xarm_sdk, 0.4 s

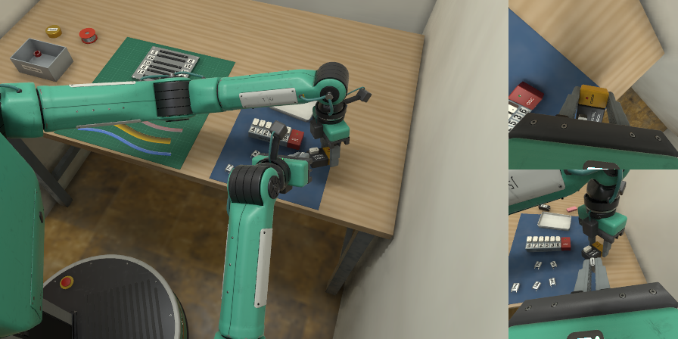R 689 75 187, 64 51 -57, 75 -57 33, 8. L 792 128 86, 5 -24 -97, 2 -97 24, 44. Camera 474 -360 896, 13 52 -85, 97 -26 -1
right.set_servo_cartesian([689.1, 74.6, 187.1, 149.6, -48.6, 76.5])
right.set_gripper_position(61)
left.set_servo_cartesian([792.5, 127.9, 86.2, 166.1, -2.7, 1.8])
left.set_gripper_position(342)

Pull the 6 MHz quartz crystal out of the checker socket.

right.set_servo_cartesian([689.1, 74.7, 187.2, 149.5, -48.6, 76.6])
right.set_gripper_position(0)
left.set_servo_cartesian([797.0, 126.1, 71.2, 170.1, -5.5, -16.2])
left.set_gripper_position(266)
